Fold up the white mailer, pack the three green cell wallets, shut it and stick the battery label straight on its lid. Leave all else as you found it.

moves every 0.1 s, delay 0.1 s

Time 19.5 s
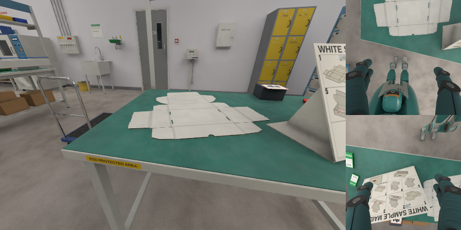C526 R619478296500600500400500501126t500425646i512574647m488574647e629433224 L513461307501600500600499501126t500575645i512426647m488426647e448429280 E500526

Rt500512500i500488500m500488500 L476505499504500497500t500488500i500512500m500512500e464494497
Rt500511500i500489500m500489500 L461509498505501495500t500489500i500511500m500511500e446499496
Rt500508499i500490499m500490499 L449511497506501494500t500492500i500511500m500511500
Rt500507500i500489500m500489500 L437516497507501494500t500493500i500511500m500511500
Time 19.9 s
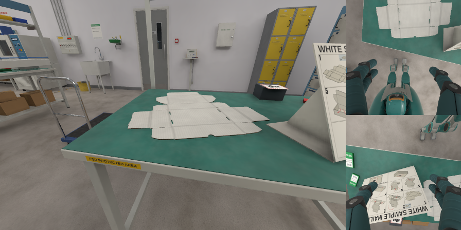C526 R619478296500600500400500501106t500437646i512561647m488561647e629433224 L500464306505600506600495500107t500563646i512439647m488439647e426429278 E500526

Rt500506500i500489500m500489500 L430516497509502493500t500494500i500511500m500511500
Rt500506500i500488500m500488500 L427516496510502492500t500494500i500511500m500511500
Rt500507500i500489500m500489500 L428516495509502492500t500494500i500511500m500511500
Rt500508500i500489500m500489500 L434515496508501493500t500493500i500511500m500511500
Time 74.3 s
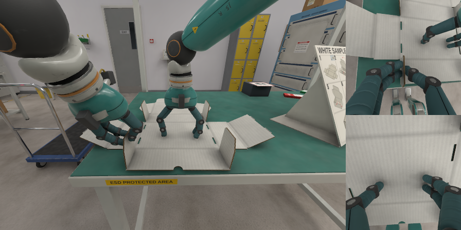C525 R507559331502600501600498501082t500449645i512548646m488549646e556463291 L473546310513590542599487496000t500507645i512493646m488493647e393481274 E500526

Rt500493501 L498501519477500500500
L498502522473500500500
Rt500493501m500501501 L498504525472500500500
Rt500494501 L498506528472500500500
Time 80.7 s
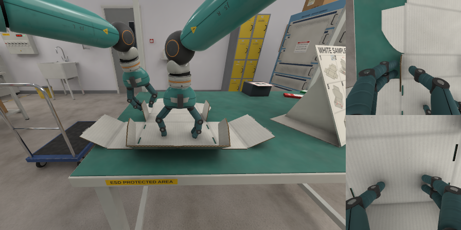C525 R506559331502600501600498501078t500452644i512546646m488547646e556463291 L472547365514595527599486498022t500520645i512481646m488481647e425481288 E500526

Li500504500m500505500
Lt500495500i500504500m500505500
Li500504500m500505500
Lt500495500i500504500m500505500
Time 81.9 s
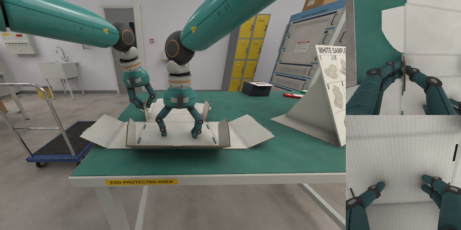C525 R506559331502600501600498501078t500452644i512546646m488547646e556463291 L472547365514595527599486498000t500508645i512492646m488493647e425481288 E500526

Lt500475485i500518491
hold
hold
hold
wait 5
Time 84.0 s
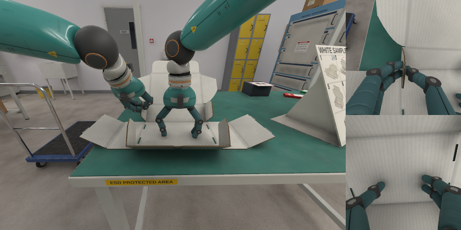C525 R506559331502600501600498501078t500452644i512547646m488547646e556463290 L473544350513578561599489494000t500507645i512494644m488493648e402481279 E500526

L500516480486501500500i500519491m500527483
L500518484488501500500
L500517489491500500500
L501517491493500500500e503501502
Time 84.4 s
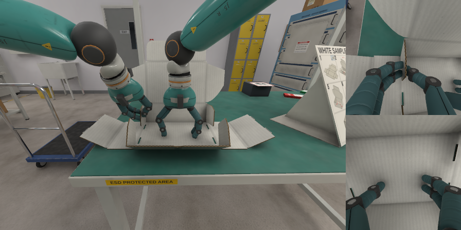C525 R506559331502600501600498501078t500452644i512547646m488547646e556463291 L473548343513585551599487495000t500507645i512495643m488493648e402481279 E500526

Lt500469479i500517493m500528483
L500510498
L499509499496501501500
hold
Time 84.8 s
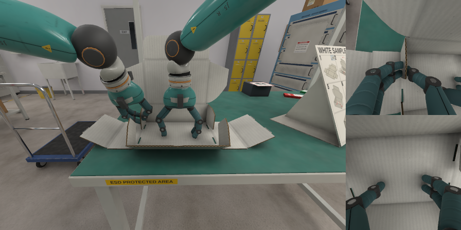C525 R506559331502600501600498501078t500452644i512547646m488547646e556463291 L473549342514586549599487495000t500507645i512495643m488493648e402480279 E500526

hold
L500509499
L500510499
L500511499i500516494m500528482
hold
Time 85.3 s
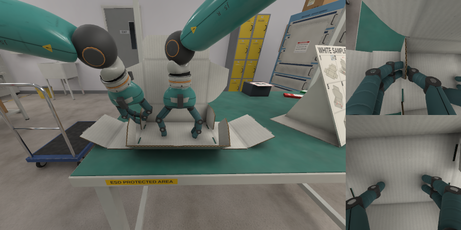C525 R506559331502600501600498501078t500452644i512547646m488547646e556463291 L473550342513586549599487495000t500507645i512494643m488493648e402480280 E500526

L500511500
hold
L499511500
hold
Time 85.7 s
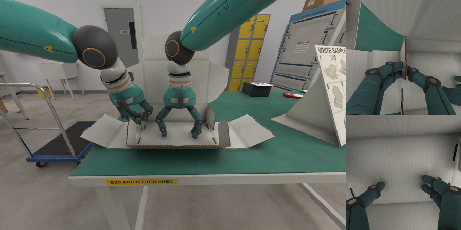C525 R506559331502600501600498501078t500452644i512547646m488547646e556463291 L473550342513586549599487495000t500507645i512494643m488493648e403480280 E500526

Li500516495m500529481
R504517498t500504501i500495501m500495501
R504506498t500516500i500487500m500487500 L499511501
R505491497t500529497i500477498m500477498 L499511501
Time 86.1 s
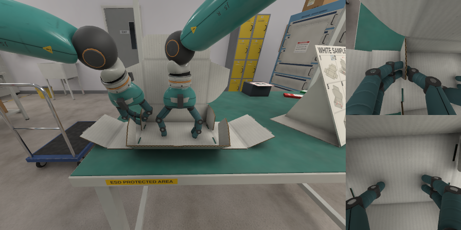C525 R506559331502600500600498501074t500452645i512543647m488544646e556462291 L473550342514586549599487495000t500507645i512494643m488493647e402481279 E500526

R507471497500500499500t500540491i500471495m500471495
R508454497502500504500t500534489i500472493m500472493 L498510501i500521490m500527484
R515454493503499512500t500494503i500503502m500503502
R514473494502499512500t500485507i500508504m500508504 L499512500
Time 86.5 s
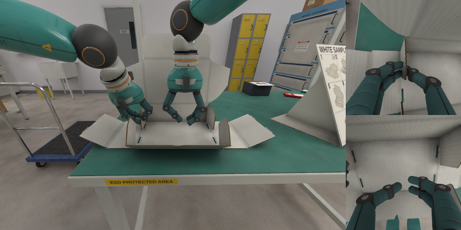C526 R510542328495600503600505501008t500490638i512515642m488515642e568449288 L473550342514586549599487495000t500507645i512494643m488493647e403480279 E500526

L499512500
R500503500 L499513500
Rt500498501
hold
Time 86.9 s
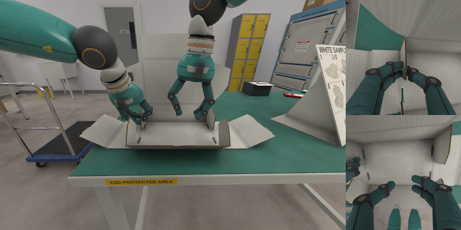C526 R512540327490599504599510502034t500474645i512525646m488526646e573448287 L473550342514586549599487495000t500507645i512494643m488493647e403480279 E500526

L499512501
R501499501500500501500
R504490499501500505500 L498513501
R509481497503499511500
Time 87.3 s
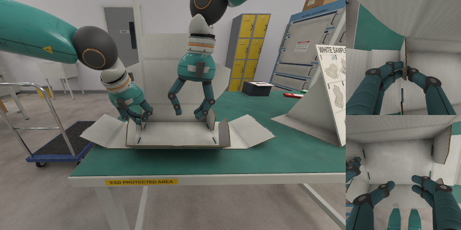C526 R512538327487599505599513502035t500473645i512525646m488526646e576446286 L473551342514586549599487495000t500507645i512494643m488493648e403481279 E500526

R519477493504498519500
R527477489504498527500
R530485487502497531500
R528494489501496531500
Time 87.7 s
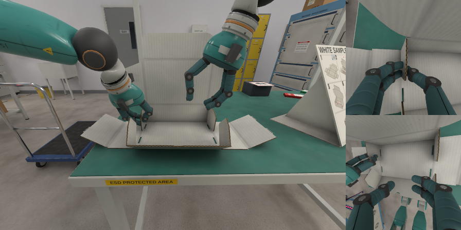C525 R521528323453588509588547506035t500473645i512525646m488526646e604449275 L473551342514586549599487495000t500507645i512494643m488493648e402481279 E500526

R523500492501497527500 L498512501
R518501494501498521500
R511501498500499512500
R504502500500499505500 Li500520491
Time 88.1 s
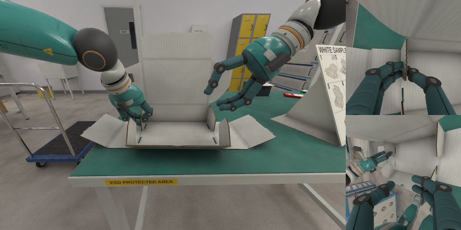C525 R528527320429570508570571509035t500473645i512525646m488526646e620461264 L473551342514586549599487495000t500507645i512494643m488493648e402481279 E500526

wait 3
L498512501
hold
R499502502
hold
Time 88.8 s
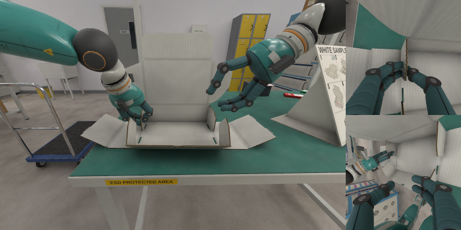C525 R528527320428569508569572510035t500473645i512525646m488526646e620462264 L473551342514586549599487495000t500507645i512495643m488493648e403481279 E500526

R500502502
hold
hold
R500508502
R500514502499500500500
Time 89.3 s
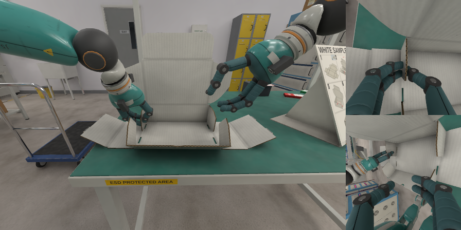C525 R528528320428569508569571510035t500473645i512525646m488526646e620463264 L473551342514586549599487495000t500507645i512495643m488493648e403481279 E500526

R500516501
R500514501
R500510502 L498511501
R500506504
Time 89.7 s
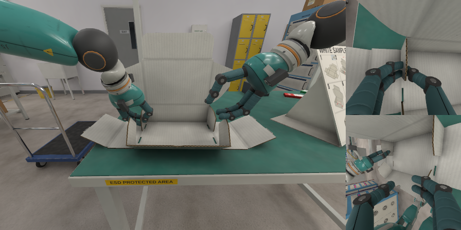C525 R528533320428569508569572509034t500473645i512525646m488523646e619466265 L473551342514586549599487495000t500507645i512495643m488493648e403481279 E500526

R500505508m500503501
R500505512m500505502
R500506515m500506502
R500507516m500507502
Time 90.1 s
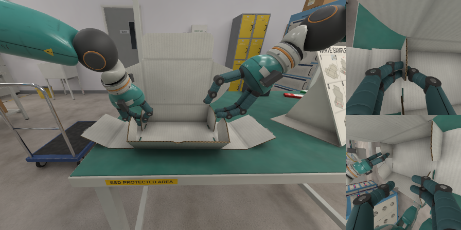C525 R528534324428569508569571509033t500473645i512525646m488522646e617468267 L474551342514586549599487495000t500507645i512495643m488493648e403481279 E500526

R500508516e491505509
R500509515m500507502
R500510515m500508501
R500511514m500508501
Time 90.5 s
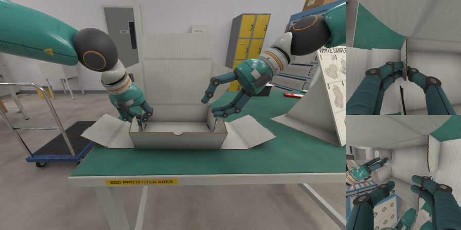C525 R528537330428569508569571509034t500473645i512525646m488524647e614470271 L474551342514586549599487495000t500507645i512495643m488493648e403481279 E500526

R500512513
R500513512
R500510508500500501500
R501505504500500503500m500506501
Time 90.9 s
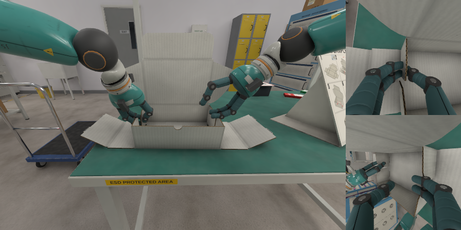C525 R528540335428569508569572510035t500473645i512525646m488526647e611474273 L474551342514586549599487495000t500507645i512495643m488493648e403481279 E500526

R502502502500500504500
R502502502499500504500
hold
hold
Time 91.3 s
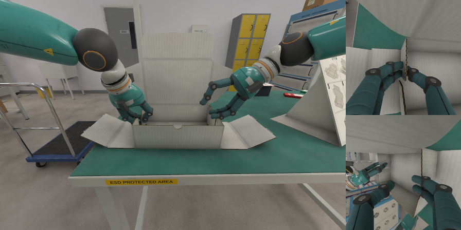C525 R528540335425565507566575509036t500473645i512525646m488527647e612476272 L473551342514586549599487495000t500507645i512495643m488493648e403481279 E500526

Rm500504501
R500506501
R500509501
R500511501m500504501
R500513500i500503501
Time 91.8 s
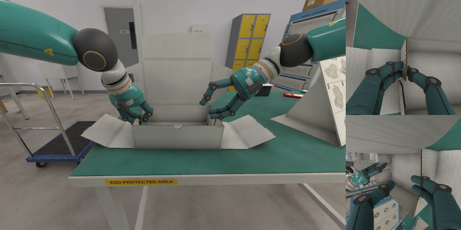C525 R528541336425565508566575510033t500473645i512522646m488525647e611477272 L473551342514586549599487495000t500507645i512495643m488493648e403481279 E500526

R500514500i500506502
R500514500i500509502
Ri500512503m500510502 L498511501
R500512499i500515504m500512502
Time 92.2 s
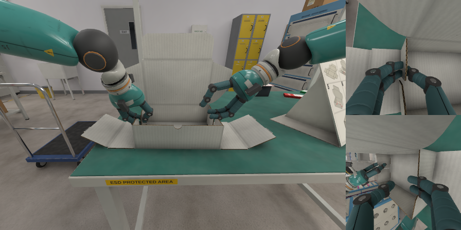C525 R528542336425565508566575510027t500473645i512516644m488520646e611477273 L473551342514586549599487495000t500507645i512495643m488493648e403481279 E500526

Ri500518504m500514502
Ri500520504m500515502
Ri500521504m500516502 Lt500476486i500515494m500521489
R500514499i500523504m500516502 Lt500491496i500506498m500507497
R500516499i500524504m500517503 Lt500501500i500499500m500499500
Ri500526504 Lt500502500i500498501m500498500
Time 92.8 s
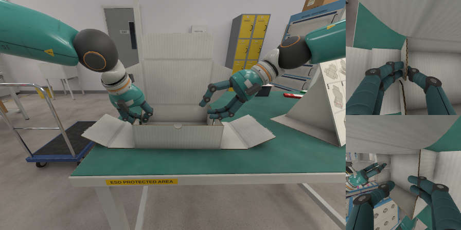C525 R528541336425566508566574510029t500473645i512517645m488522646e611477273 L473552342514586549599487495000t500509646i512494643m488493648e403481280 E500526

R501516499i500528504m500518503 Lt500502500i500497501m500496500
Ri500530503m500518502 Lt500503499i500496500m500496499
Ri500531503 Lt500513499i500484501m500486499
Ri500533503m500517502 Lt500520500i500476502m500480499
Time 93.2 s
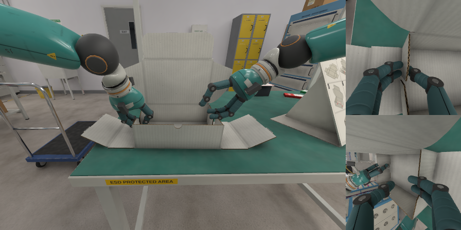C525 R528541336425566509566574510031t500473645i512518645m488525647e611477273 L473554341513587547599488495010t500514645i512488644m488487647e403482280 E500526

Ri500533503 Lt500522501i500475503m500478500
Ri500534503m500516502 Lt500514500i500485502
Ri500535503 Li500494501
Ri500535502
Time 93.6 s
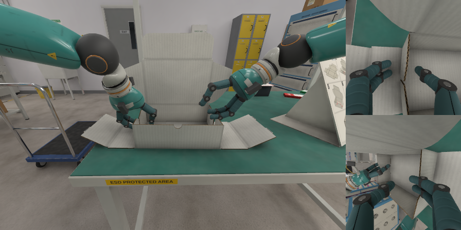C525 R528541336425566509566574511033t500473645i512521646m488527647e611477273 L473553341513587547599488495052t500535645i512466647m488466647e403482280 E500526

Ri500536501 Lt500501500
Ri500536501m500514501
R501518499i500536501m500513501 L500500501
Ri500537500 L499492497
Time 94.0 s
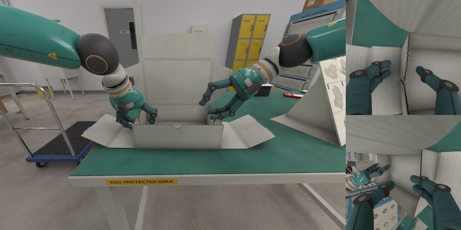C525 R528540336425566509566574511035t500473645i512523646m488528647e611476273 L473553341513587547599488495053t500535645i512466647m488466647e403482280 E500526

Rm500511501 L497482493
R502518499i500537500 L495473487
R502518499m500510501 L492467485498500500500
Ri500536500m500509501 L483462492491501497500
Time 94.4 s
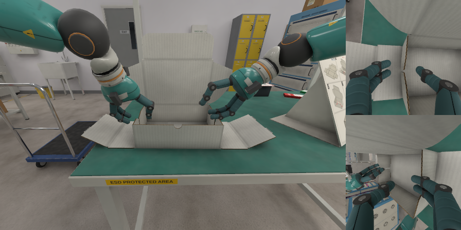C525 R528540336425566509566574511036t500473645i512524646m488529647e612476273 L471542335513588546599487495053t500535645i512466647m488465647e398475277 E500526

R502518499m500508501 L472461501483502494500
Ri500536500m500507501 L458465507479502493500
L447474508480502494500
Rm500506501 L441495507486501499500
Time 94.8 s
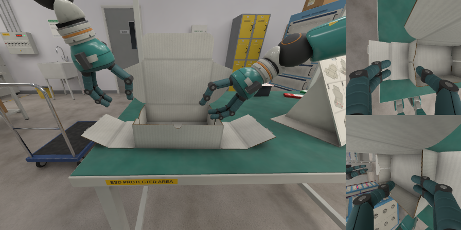C525 R528540336425566509566574511036t500473645i512525646m488529647e612476273 L454527335523595522597477497053t500535645i512466647m488465647e389466270 E500526

Ri500537500m500505501 L439516507492500504500
L441526507495499506500
Rm500504501 L446525507496499506500
L456521506497499505500
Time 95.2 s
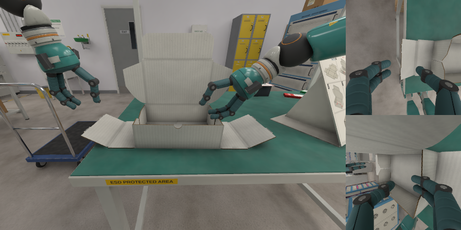C525 R528540336425566509566574511036t500473645i512525646m488528647e612476273 L429535337517598513599483499053t500535645i512466647m488465647e383468265 E500526

R502517499m500503501 L468516504498499504500
L483509503
Rm500503501
Rm500503501
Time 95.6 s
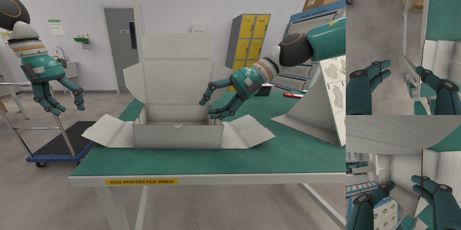C525 R528540336425566509566574511036t500473645i512525646m488528647e612476272 L420538337514598512599486500053t500535645i512466647m488465647e382469264 E500526

Ri500538501m500502501
L501504502500500501500e502497502
L501513504499500503500
Ri500537500m500502500 L502524506499500505500
Rm500502500 L504536506499500507500
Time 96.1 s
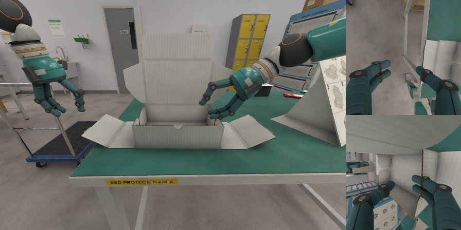C525 R528540336425566509566574511036t500473645i512526647m488527648e612476272 L420542338511599512599489501053t500535645i512466647m488465647e384470266 E500526

Rm500502500 L506539507499500507500
L512529506499500505500
Rm500502500 L519515504500501500500
L520504503500502489500
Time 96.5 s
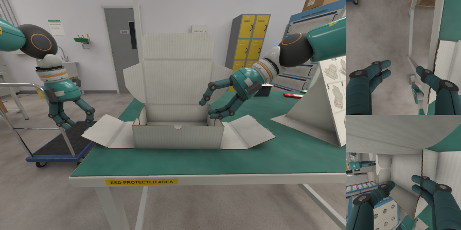C525 R528540336425566509566574511035t500473645i512525647m488526647e612476272 L424555339503599510600497501053t500535645i512466647m488465647e390476271 E500526

L519498502499502479500
Ri500536499 L521494502500503471500t500506501
L525491503501504467500t500508501
R501518499 L528488503502504469500t500509501
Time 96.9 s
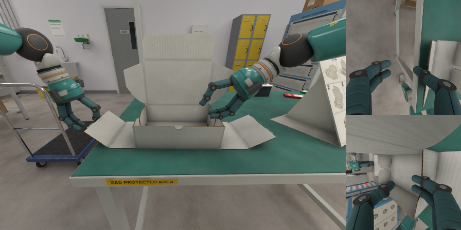C525 R528540336425566509566574511035t500473645i512525647m488525647e612476272 L432552340536593510593465497050t500532645i512466647m488465647e386482266 E500526

Rm500504500 L531483504503503473500
L534484503503502479500
L537489502502502484500
Rm500504501 L539494500502502489500
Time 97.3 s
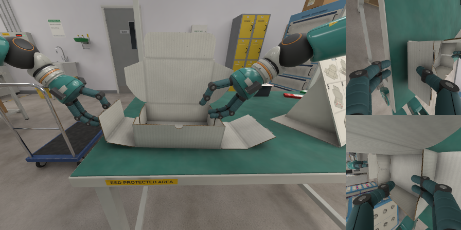C525 R528540336425566509566574511034t500473645i512525647m488525646e612476272 L446545340567574512575434491054t500536645i512466647m488465647e386489265 E500526

L537497499502501494500
Ri500538499 L532500499503500497500
L527503499504500499500t500501501e503500503
Rm500506501 L524505499505500500500t500498500m500504500
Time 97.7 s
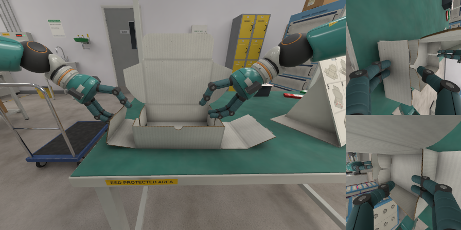C525 R528540336425566509566574511034t500473645i512526647m488524646e612476273 L460543340572568514569429487059t500539646i512466647m488461647e388491266 E500526

Ri500536499 L521505500506500502500t500497500m500506500
Rm500507502 L517501501507498507500m500505500
Rm500508502 L515496502507496512500
Ri500535500 L515495502507495516500
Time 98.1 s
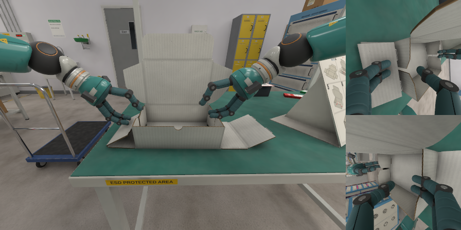C525 R528540336425566509566574511034t500473645i512526647m488523646e612476273 L468544339567571521574436481054t500537646i512466647m488466647e388486268 E500526

Rm500509502 L518497502506494520500
L520499504505492522500
Ri500534500 L519501505505491523500
L514505506505490522500
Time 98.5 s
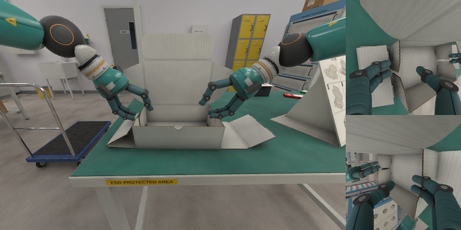C525 R528540336425566509566574511035t500473645i512527647m488524647e611476273 L475542340541585534591462485053t500536646i512466647m488467647e397474277 E500526

Rm500510501 L509508507505491519500m500499500
Ri500533500 L505506506503494512500m500498500
hold
R501518499m500511502
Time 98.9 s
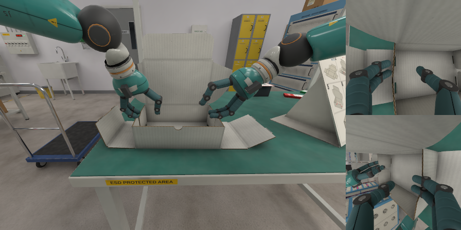C525 R528540336425566509566574510035t500473645i512527647m488524646e611476273 L478544342516589542599485493053t500536646i512466647m488466647e406472282 E500526

R501517499i500533501
Ri500532501
Rm500511502 L501503502500500501500t500495500i500505500m500505500
L501506503503498505500
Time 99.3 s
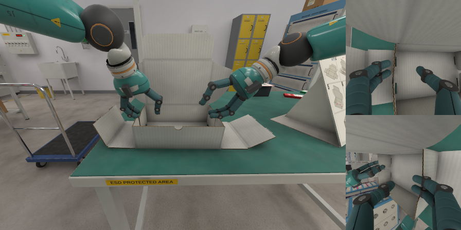C525 R528540336425566509566574510036t500473645i512527647m488525647e611476273 L478544342516589542599485493053t500536646i512466647m488466647e407473282 E500526

Ri500530500 L502509504505496508500t500494500i500505500m500505500
L503510504507496507500t500494500i500505500m500505500
Ri500529500 L502510503507496506500t500494500i500505500m500501500
Ri500529501 L501511501508497505500t500494500i500505500
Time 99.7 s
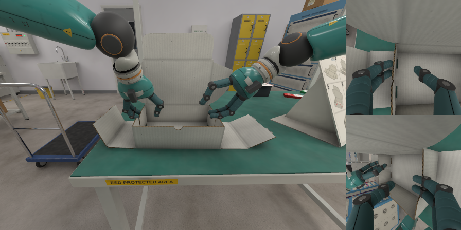C525 R528540336425566509566574510036t500473645i512528647m488525647e611476273 L478547343505587550600495498041t500529646i512472647m488471647e412474284 E500526

Ri500528501 L500511501508498504500t500494500i500500499
L499510501508498502500t500494500i500499500
Ri500527501m500511501 L499507501507499500500t500494500i500499500
L498506501507500500500t500494500
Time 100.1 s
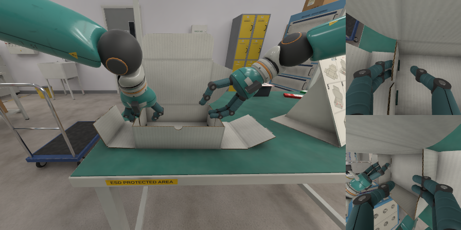C525 R528540336425566509566574510036t500473645i512527647m488525647e611476273 L478550343499580560600500501033t500522646i512472647m488471647e412478284 E500526

Ri500527501 L497505501506500500500t500494500
L497503501504500500500t500494500
Ri500526501 L497502501503500500500t500494500
Lt500494500
